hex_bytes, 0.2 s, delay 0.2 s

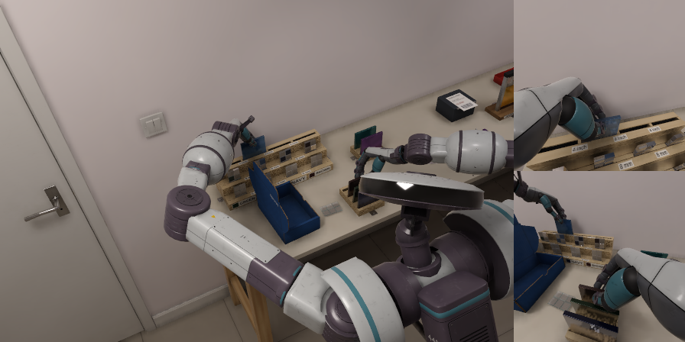R 254 1253 1289, -50 85 -15, -40 -7 91, 7, tips 22 46 153, 30 73 154, 6 73 154. L -149 1169 1454, 46 85 26, 45 4 -89, 5, tips 21 -43 153, 30 -69 155, 6 -70 155. Base. Camera 1361, -7 67 74, 99 11 0

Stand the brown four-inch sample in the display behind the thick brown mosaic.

800800800800800800FFF81B8987CC8007B47DE8007DE7F180D7FD7DF800800800E307FF83A8017FF7B47FB8007C4801800800800
